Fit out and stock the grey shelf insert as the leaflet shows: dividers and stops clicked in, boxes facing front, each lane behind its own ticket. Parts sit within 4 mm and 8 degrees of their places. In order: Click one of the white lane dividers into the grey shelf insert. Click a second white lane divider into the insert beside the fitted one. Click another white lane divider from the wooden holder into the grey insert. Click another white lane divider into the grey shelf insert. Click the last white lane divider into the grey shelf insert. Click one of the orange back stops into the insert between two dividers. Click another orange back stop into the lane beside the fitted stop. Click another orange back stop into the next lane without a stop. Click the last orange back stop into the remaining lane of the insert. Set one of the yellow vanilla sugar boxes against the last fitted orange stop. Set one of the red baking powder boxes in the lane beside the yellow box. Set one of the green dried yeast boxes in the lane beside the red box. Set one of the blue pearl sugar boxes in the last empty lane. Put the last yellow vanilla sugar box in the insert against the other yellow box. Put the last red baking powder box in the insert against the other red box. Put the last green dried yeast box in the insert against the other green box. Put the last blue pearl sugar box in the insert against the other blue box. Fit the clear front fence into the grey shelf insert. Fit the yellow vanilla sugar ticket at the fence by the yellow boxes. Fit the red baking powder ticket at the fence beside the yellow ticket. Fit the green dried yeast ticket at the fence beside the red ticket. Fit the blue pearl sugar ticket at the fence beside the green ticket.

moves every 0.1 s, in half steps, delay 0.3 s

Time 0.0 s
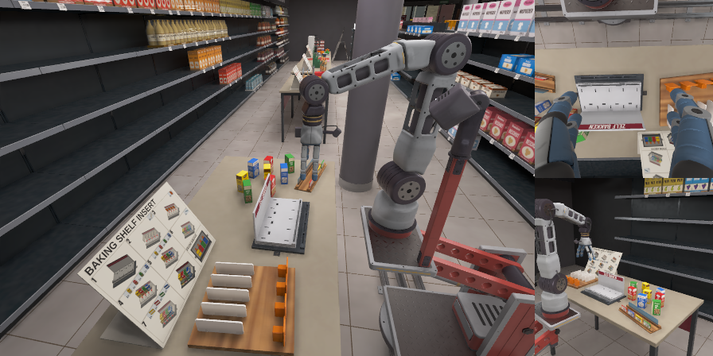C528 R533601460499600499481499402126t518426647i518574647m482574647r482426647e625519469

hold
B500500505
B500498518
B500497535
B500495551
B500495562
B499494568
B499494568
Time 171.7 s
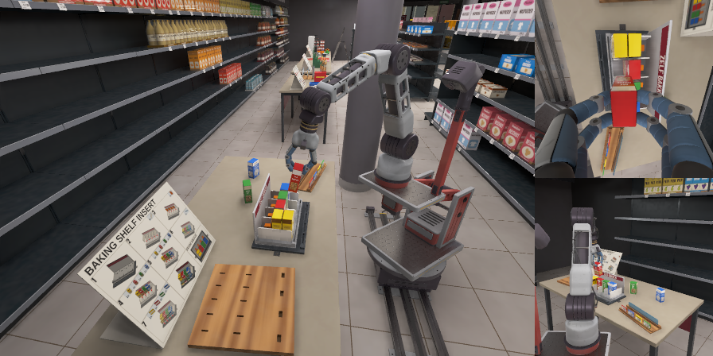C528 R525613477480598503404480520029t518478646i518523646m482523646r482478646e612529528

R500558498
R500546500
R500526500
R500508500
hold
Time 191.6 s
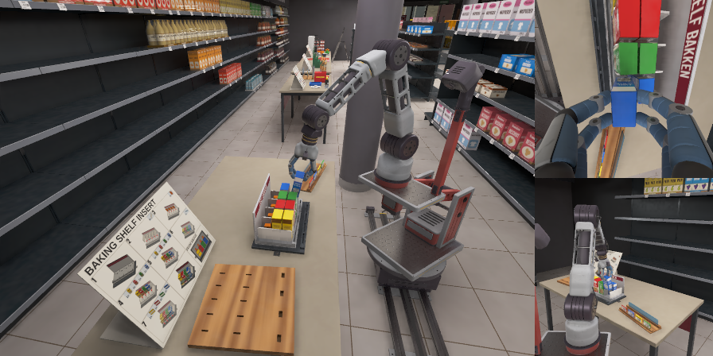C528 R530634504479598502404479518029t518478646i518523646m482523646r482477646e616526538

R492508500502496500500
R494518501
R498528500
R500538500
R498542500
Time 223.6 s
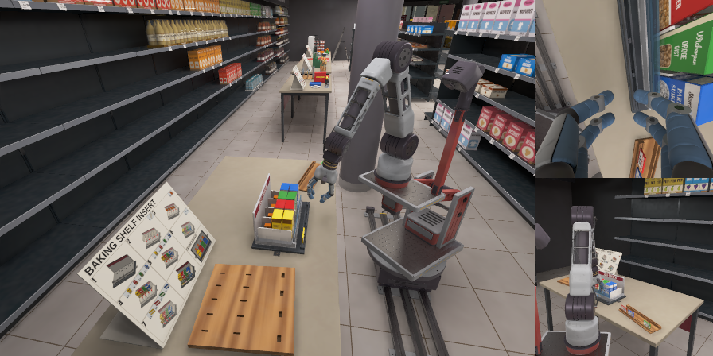C528 R549658503476597503408476530027t518479647i518522647m482522647r482478646e616526534

R508500606497506485500
R501502600499506487500
R494502595499506487500
R487502581500504490500
R481504570500504492500
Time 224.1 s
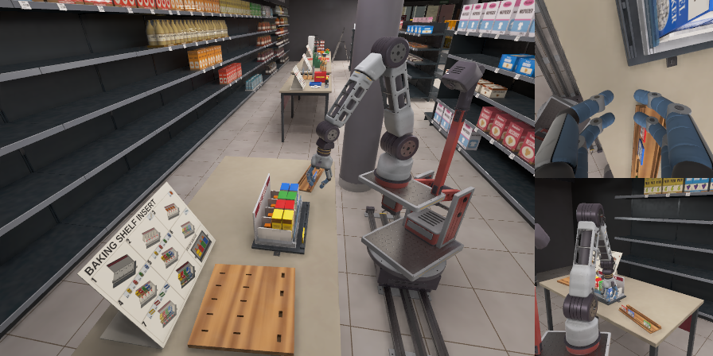C528 R553659531490599500408490537027t518479647i518522647m482522647r482478646e618524547

R482510553
R485516540501502496500
R494512519
hold
R500500500
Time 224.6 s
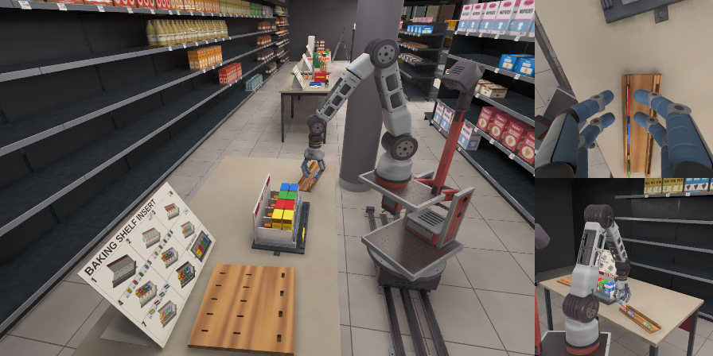C528 R550660552498600499409498541027t518479647i518522647m482522647r482478646e612526554

hold
R500504500t500503500i500498500m500498500r500501500
R498522498t500506500i500495500m500495500r500504500
R499542496i500495500m500495500
R498546498t500506500i500495500m500495500r500504500
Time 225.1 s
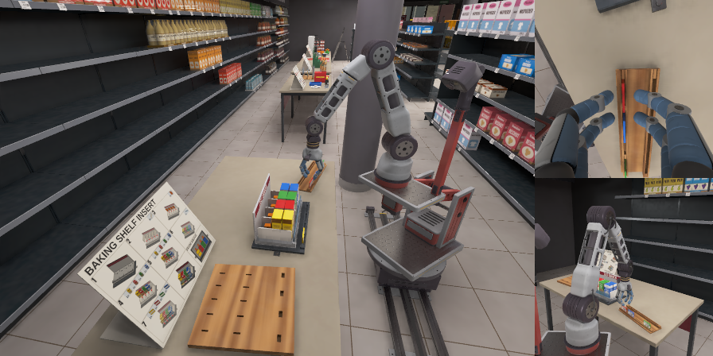C528 R549661555499600500409499541027t518479647i518522647m482522647r482478646e610526555

R500534500t500506500i500495500m500494500r500504500
R500516500t500506500i500495500m500495500r500504500
Rt500506500i500495500m500494500r500504500
Rt500506500i500495500m500494500r500505500
Rt500505500i500495500m500494500
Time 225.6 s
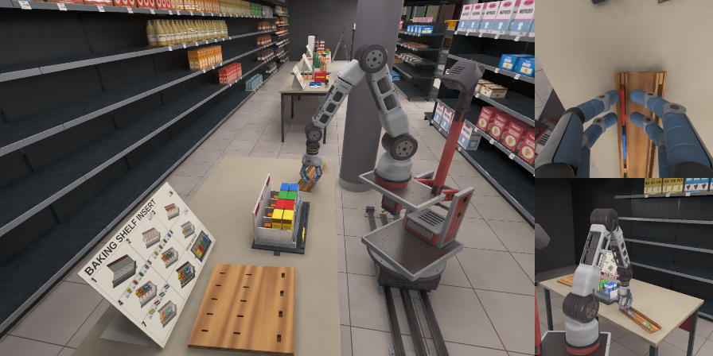C528 R548670554499600500409499541013t518487647i518516647m482516647r482483646e603530555

Rt500501500i500494500m500494500r500505501
Rt500501499i500499499m500499499r500505500
Ri500500499r500505500
R500498500t500504499i500497499m500497499r500502499
R500480500t500506498i500491497m500490497r500505498
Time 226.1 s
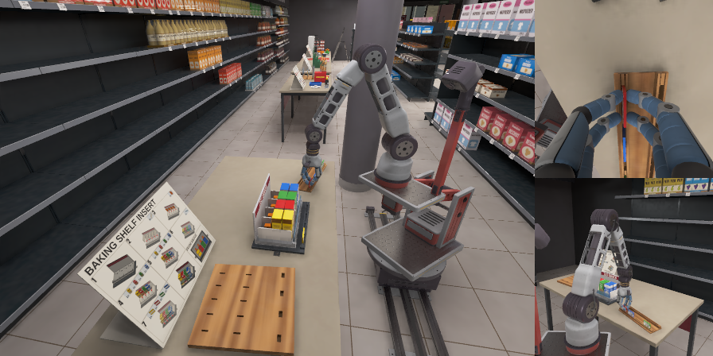C528 R548670554499600500409499541001t518493648i518510647m482509648r482489647e602530555

R503460495500500502500t500509496i500485494m500484494r500509495
R514458464499498504500t500511495i500483493m500483493r500513494
R523470431501496504500i500484493m500486493
R524484407503494505500i500485493r500514494
R518494396503492507500
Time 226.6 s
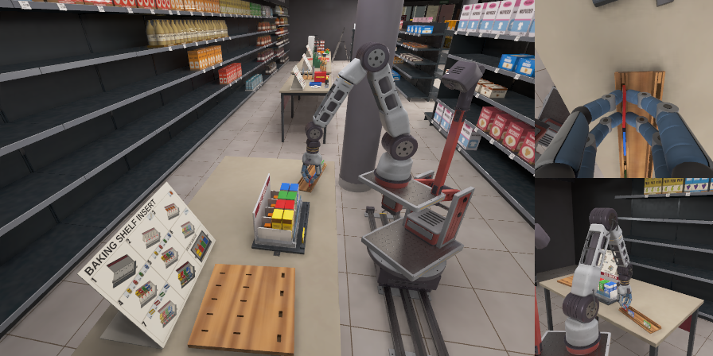C528 R549666554498600500409499541000t518493647i518509647m482507647r482491647e606528555

R507500391500492508500m500487494
R497500391500490508500
R491500390500490508500
R485500388502490511500
R481500389502492511500
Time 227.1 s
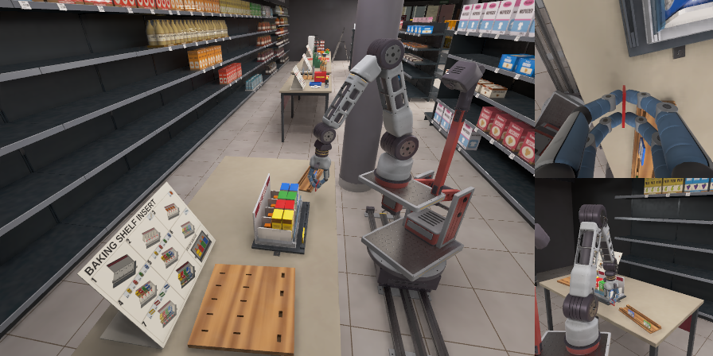C528 R553662530492600501407492536000t518493647i518508647m482506647r482491647e614525545

R478500391502492509500
R476500393502490509500
R471500396502490509500
R466500403500492508500
R461500414500494508500
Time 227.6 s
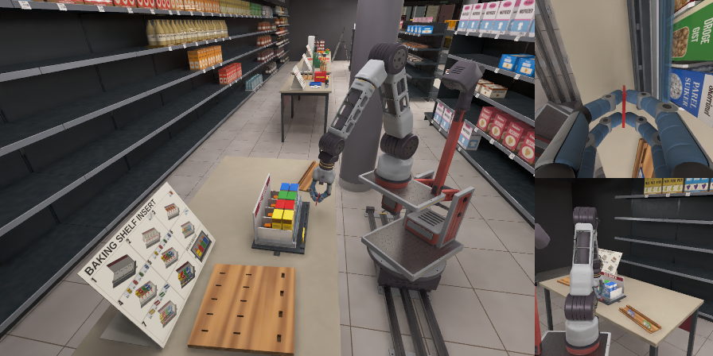C528 R549662501484599503405484528000t518493647i518508647m482506647r482491647e612529531

R458502428501494506500
R458504440501494504500
R465510456501496504500
R474514468
R485512484
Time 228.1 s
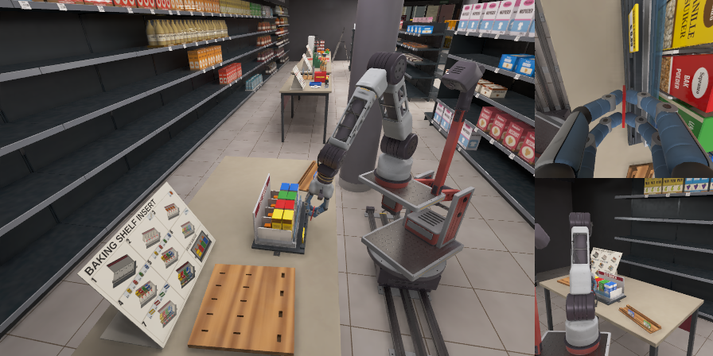C528 R540662476477597504405477521000t518493647i518508647m482506647r482491647e606536518

hold
R500500500
hold
R500500500500498502500
R498506500503494503500
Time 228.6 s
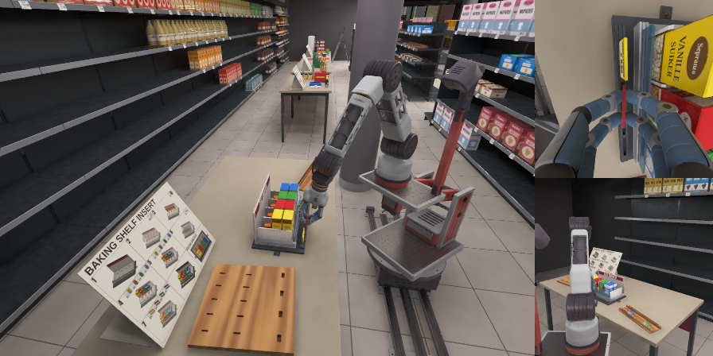C528 R534664469475597504405475519000t518493647i518508647m482506647r482491647e602540513

R498514500507490504500
R498518500
R500514502
R498514502
R498512500
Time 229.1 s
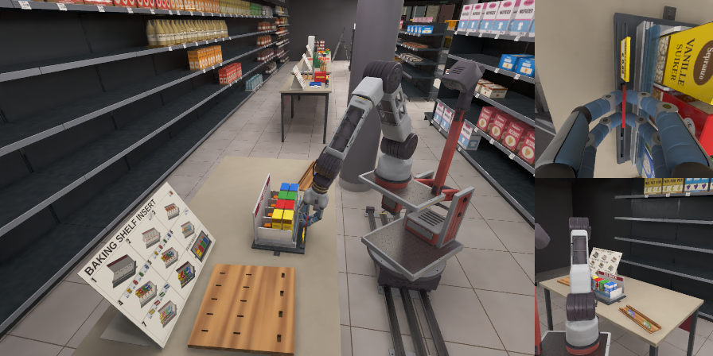C528 R534666469473596505405473514000t518493647i518508647m482506647r482491647e602541512

R498510500502500502500
R496512501503500507500
R496514501503500513500
R500508500503500517500
R500506500503500513500
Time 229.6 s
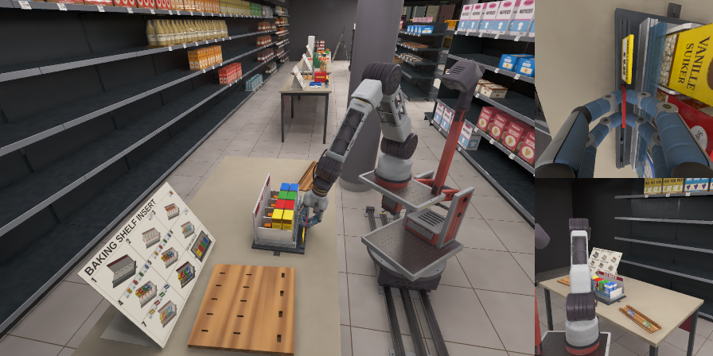C528 R533669469472596506405471513000t518493647i518508647m482507647r482492646e601542511

hold
hold
hold
R500500500500500500500
hold
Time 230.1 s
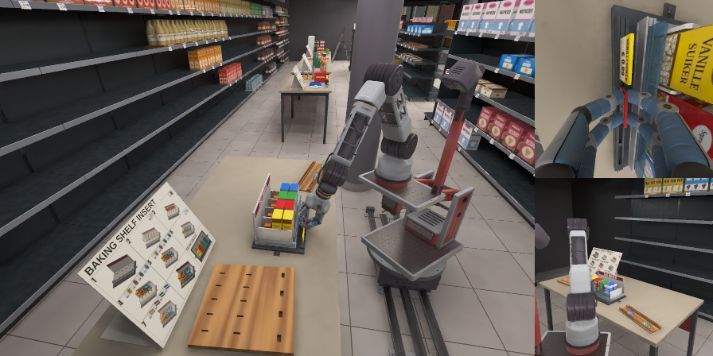C528 R533669469463593508408463513000t518494647i518509647m482507647r482492646e602542509

hold
hold
R500500500
hold
hold
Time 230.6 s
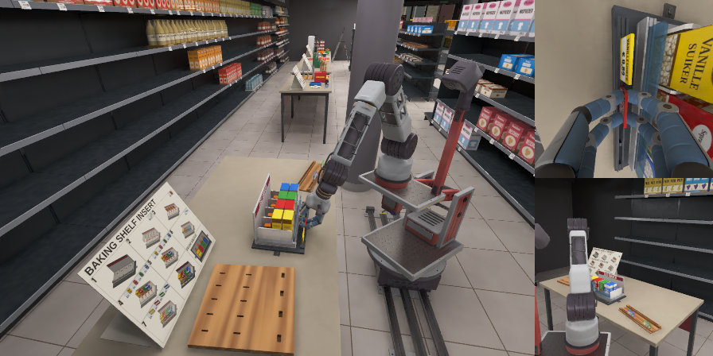C528 R533669469463593508408463513000t518494647i518509647m482507647r482492646e602542509

hold
R498504502499502504500t500507497i500489495m500490495r500509496
R498506502498502508500t500502499i500497499m500497499r500503499
R500506500498504508500t500499500i500501500m500501500r500499500
R500504500500504508500
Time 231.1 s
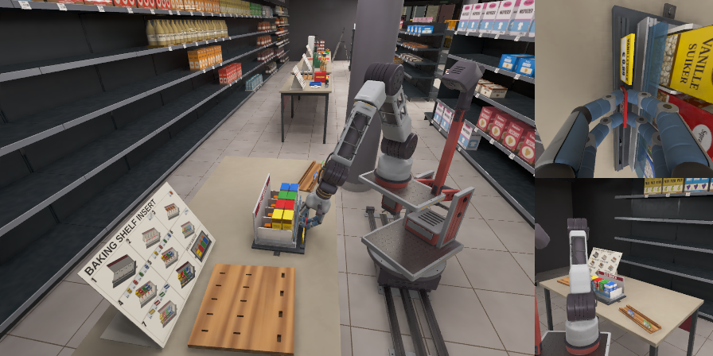C528 R533669469463593508408462513000t518494647i518509647m482507647r482492646e602542509

R500502500500504508500t500499500r500498500
R500498500498502508500t500499500i500500499m500500499r500498500
R498492500498502508500t500496500i500503499m500502499r500496500
R496486501499502506500t500493499i500506499m500506499r500494500
R494488501t500493499i500505500m500505499
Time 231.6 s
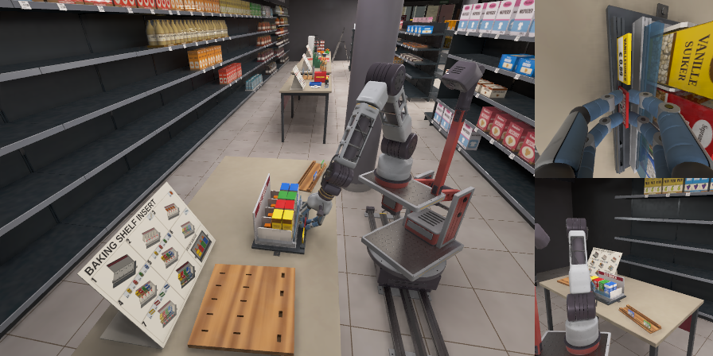C528 R533670469457590508412456516003t518492647i518511647m482510648r482491646e603542508

R493494503t500497500i500502501m500503500r500498501
R494498501i500499500
Rt500501500i500498500m500499500r500501500
R500496500t500501500
R504490499
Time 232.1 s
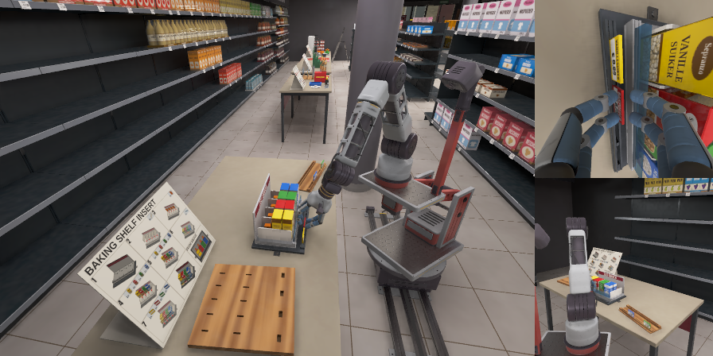C528 R532667470454589507413453517016t518485646i518516647m482515647r482485646e604541509

R506482499
R506476499
hold
R500494498
hold
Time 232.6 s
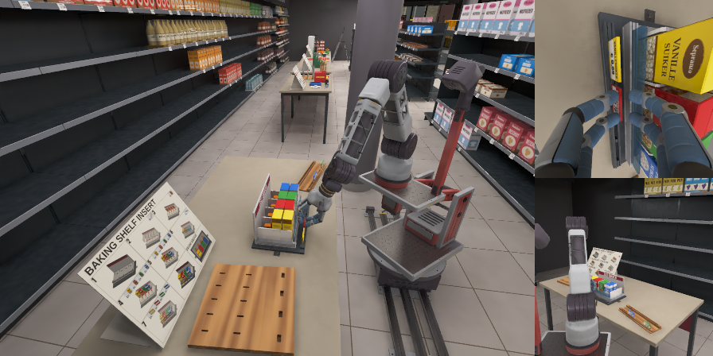C528 R532665469454588507413453517012t518486647i518514647m482514647r482486646e605540510

hold
R514484513500502498500t500498500i500501500m500502500r500498500
R529468529499502496500t500495500i500505500m500505500r500495500
R546470553495504493500t500492500i500508500m500508500r500492500
R558488574495506487500t500494500
